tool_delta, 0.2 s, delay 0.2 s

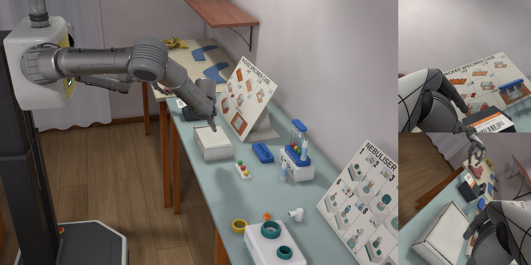R 49 779 1478, 32 94 7, -22 0 98, 33, tips 13 17 134, 16 85 135, 7 47 80, -11 43 71. L -149 828 1944, 65 72 -22, -76 64 -15, 13, tips 15 -30 134, 17 -71 135, 7 -47 80, -11 -44 72. Base. Camera 965, 0 48 88, 100 0 0

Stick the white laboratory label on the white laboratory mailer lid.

R500499500500500500499t500500500i500500500m500500499r500500500 L484517541515500505500t500501500i500500500m500500500r500500500 B500500500
